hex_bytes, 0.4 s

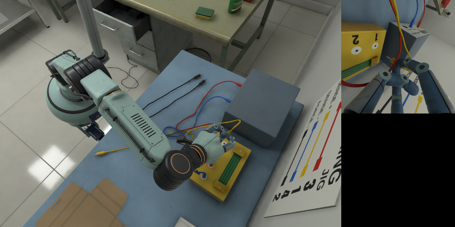R 134 619 262, 64 53 56, 42 -85 32, 15, tips 0 28 101, 9 1 145, -10 0 146. Base. Camera 744, -6 87 49, 100 6 0

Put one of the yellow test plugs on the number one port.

7E86DC8C27BB7F07DBFE4800800800800800800800800800800800800
